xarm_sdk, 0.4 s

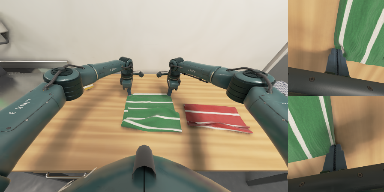R 612 -169 836, 1 1 -100, 100 -3 1, 2. L 617 99 836, -1 0 -100, -100 2 1, 1. Base. Head 0 43. Camera 113 0 1282, 73 0 -68, 0 -100 0
right.set_servo_cartesian([612.3, -168.7, 836.2, 179.7, -0.6, 88.5])
right.set_gripper_position(14)
left.set_servo_cartesian([617.3, 98.5, 835.7, 179.3, -0.1, -91.1])
left.set_gripper_position(7)
base.move(0.0, 0.0, 0.0)
head.move(0.1, 43.1)

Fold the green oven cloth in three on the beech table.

right.set_servo_cartesian([595.4, -168.3, 867.5, 178.6, -0.1, 88.6])
right.set_gripper_position(0)
left.set_servo_cartesian([600.1, 99.2, 866.7, 180.4, -0.1, -91.1])
left.set_gripper_position(12)
base.move(0.0, 0.2, 0.0)
